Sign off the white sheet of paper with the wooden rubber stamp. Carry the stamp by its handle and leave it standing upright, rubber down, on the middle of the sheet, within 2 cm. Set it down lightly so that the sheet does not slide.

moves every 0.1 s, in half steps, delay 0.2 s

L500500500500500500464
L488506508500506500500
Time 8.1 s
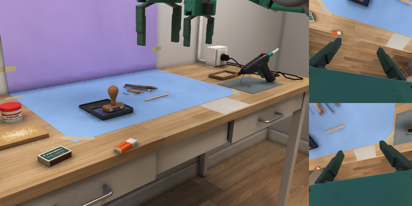C519 R538537521500600500576500565104e616500473 L502527450500600500576500565104e556490376

L470518517500514500500
L447532531500522500500
L428542543500528500500
L419550548501530501500
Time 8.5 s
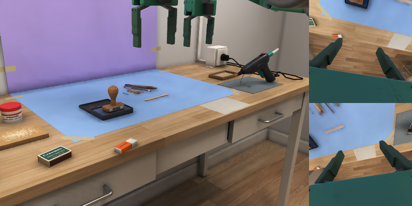C519 R538538521500600500576500565104e616500473 L496531453501600500582500558090e552491381

L415556550501532501500
L421562547501532501500
L425564546501530501500
L438564536501528501500
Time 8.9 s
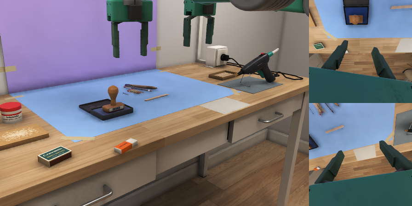C519 R538537521500600500576500565104e616500473 L479542463501600499593499538068e541492393

L460556524501526501500
L483546511503518503500
L494534503
L500522500
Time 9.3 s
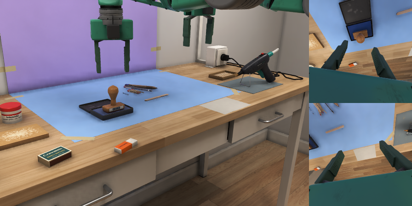C519 R538537521500600500576500565104e616500473 L470554468501600500598500521068e535492400

hold
L500502500500500500500
L500500500
L500500500500500500478
L501514501
L501536501
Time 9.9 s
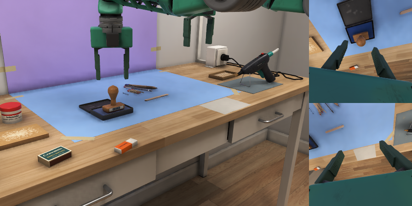C519 R538537521500600500576500565104e616500473 L470557468500600500598500520068e535493399

L501554501
L500562500500500500460
L500556500500500500460
L500542500500500500460
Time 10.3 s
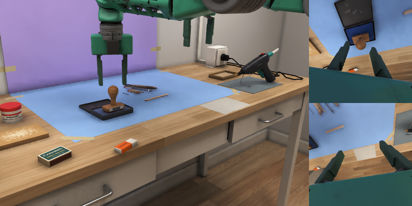C519 R538537521500600500576500565104e616500473 L470565468500600500598500520047e534494400

L500522500501500501466
L503518497
hold
hold
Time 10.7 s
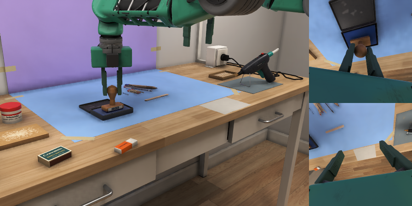C519 R538537521500600500576500565104e616500473 L469571469500600501598500520030e534494400

R501500501 L506512495
R510500507 L507490499
R518500513 L514464503
R528500521 L542450516
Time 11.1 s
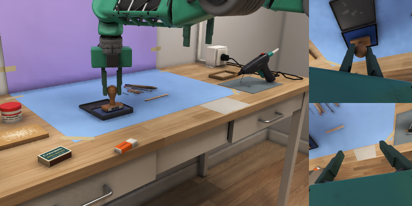C519 R538538521500600500576500565104e616500473 L470571469500600501598500520029e534495400

R533498529 L573458522
R541500532 L597480524
R546500534 L604492526
R543500534 L604498526
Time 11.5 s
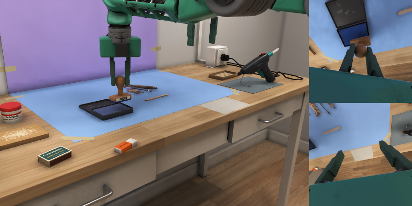C519 R544537526500600500576500565104e619501474 L481563472499600500598501520029e540495397

R541500535 L604498526
R544502535 L604500526e523500487
R544500535 L602500527e519498491
R541500535 L604500529e517498495
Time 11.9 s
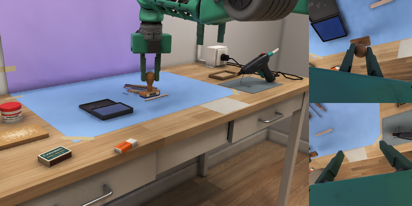C519 R553538534500600500576500565104e622501475 L503562478499600500598501520029e546496394

R541500535 L604500526
R539500532 L604500526
R533500527 L602500527
R525500521 L602500527
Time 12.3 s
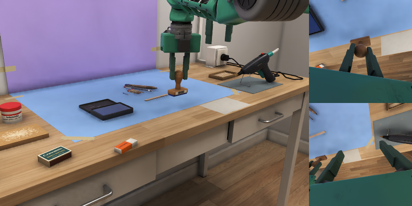C519 R562537541500600500576500565104e625501476 L524562484499600500598501520029e550496393

R517500515 L602500527
R510500507 L604506526
L598512526
L576520519500500497500
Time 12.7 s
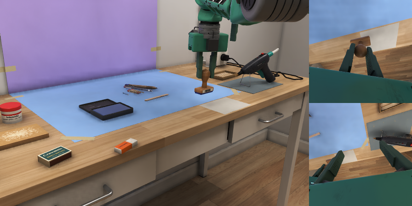C519 R567538545500600500576500565104e626501476 L546562491499600500598501520029e552496397

L548528513
L522528506
L507524502
L500514500
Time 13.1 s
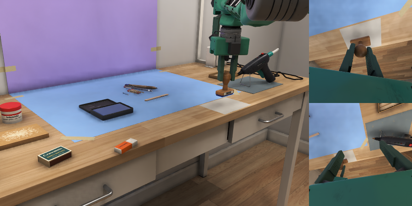C519 R567538545500600500576500565104e626501476 L560567495500600499598500520029e554496401

hold
hold
hold
L500512500
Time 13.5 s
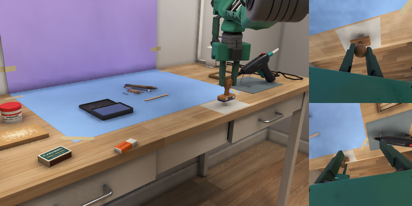C519 R567538545500600500576500565104e626501476 L560570495500600500598500520029e554497401

L500522497
L500522497
L500516500501500501500
L499510501
L500506500
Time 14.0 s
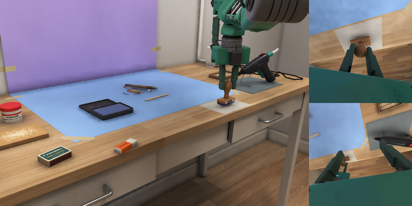C519 R567538545500600500576500565104e626501476 L560573494500600500598500520029e554497401

hold
L500502500
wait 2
L500502500500500500516
hold
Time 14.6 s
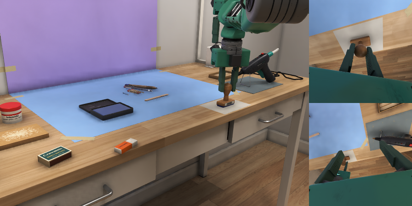C519 R567538545500600500576500565104e626501476 L560574495500600500598500521029e554497401

hold
hold
hold
hold
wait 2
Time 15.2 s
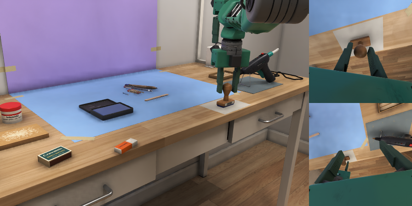C519 R567538545500600500576500565104e626501476 L560575495500600500598500521046e554497401

L500486500500500500534
L500464500
L500436500
L500412500
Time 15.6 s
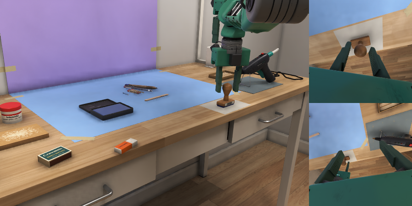C519 R567538545500600500576500565104e626501476 L560571495500600500598500521058e554497401

L500398494
L498394483
L498408472
L498428469
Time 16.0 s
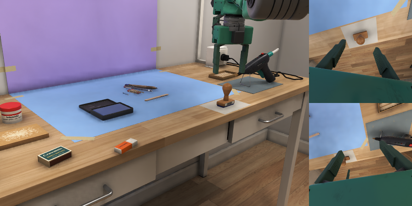C519 R567538546500600500576500565104e626501476 L560551493500600501598500520080e554495398

Re500502500 L499458476e499486484
L499482487
hold
hold
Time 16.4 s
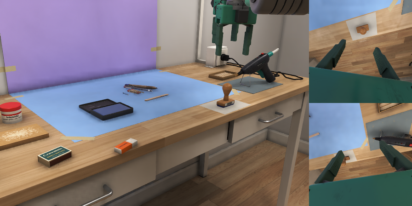C519 R567537545500600500576500565104e626501476 L560541488500600501598500521080e554493395

hold
hold
hold
hold
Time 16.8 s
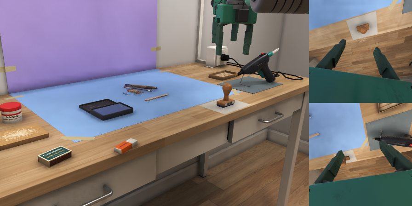C519 R567537545500600500576500565104e626501476 L560541488500600500598500521080e554493395

hold
hold
hold
hold
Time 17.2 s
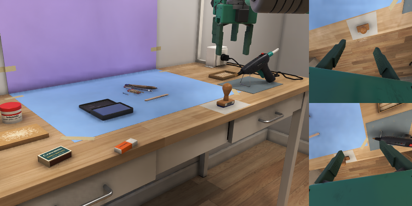C519 R567538545500600500576500565104e626501476 L560541488500600500598500521080e554493395

done
